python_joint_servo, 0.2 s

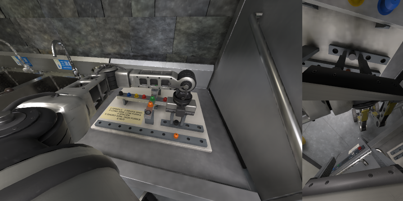R joints 154 75 -100 130 -41 116 -114, 210 -280 296, 0 0 -100, 0 100 0, 110. L joints 79 44 -81 109 -97 93 92, 419 164 44, 0 -1 -100, 47 -88 1, 35. Torso joints 296. Base. Head 40 38. Camera 106 56 411, 60 51 -62, 64 -77 0
right.servo_j([2.689, 1.307, -1.753, 2.275, -0.713, 2.025, -1.994])
right.gripper.move(0.110)
left.servo_j([1.379, 0.766, -1.421, 1.894, -1.692, 1.623, 1.603])
left.gripper.move(0.035)
torso.move(0.296)
base.move(0.000, 0.000, 0.000)
head.move(0.699, 0.665)

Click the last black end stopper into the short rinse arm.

left.servo_j([1.379, 0.766, -1.421, 1.893, -1.693, 1.623, 1.610])
left.gripper.move(0.000)
head.move(0.697, 0.664)
